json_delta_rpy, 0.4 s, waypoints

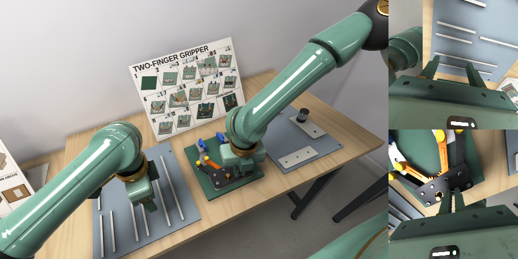R 402 -18 46, 0 0 -100, -27 -96 0, 9. L 422 247 100, 0 1 -100, 100 -1 0, 64. Base. Camera 161 178 556, 67 -20 -72, -39 -92 -10

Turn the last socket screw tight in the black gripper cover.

{"right": {"position": {"x": -0.2, "y": 0.8, "z": 1.5}, "rotation": {"roll": 0.4, "pitch": -0.2, "yaw": -24.0}, "grip": 0.18}, "left": {"position": {"x": -0.2, "y": 0.2, "z": 0.0}}, "base": {"forward": 0.0, "left": 0.2, "turn_left": 0.0}}
